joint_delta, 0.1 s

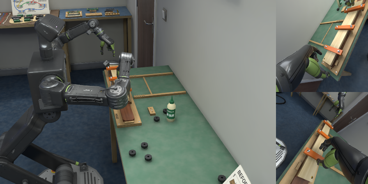R joints 92 27 -78 103 104 -64 -15, 402 39 126, 1 3 -100, -1 100 3, 36, tips 15 21 124, 23 72 125, 6 72 125, -10 40 66, -21 39 59. L joints 134 98 -109 108 105 -80 -20, 371 439 150, 1 0 -100, -84 55 0, 49, tips 15 -3 125, 15 -90 126, 6 -44 74, -10 -40 66, -21 -39 60. Torso joints 336. Base. Camera 203 -1486 916, 17 86 -48, 98 -19 0

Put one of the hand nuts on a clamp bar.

R499506502505501500498499t500500500i500500500m500500500r500500500l500500500 L501499502506498499507499t500500500i500500500m500500499r500500500l500500500 B499488508
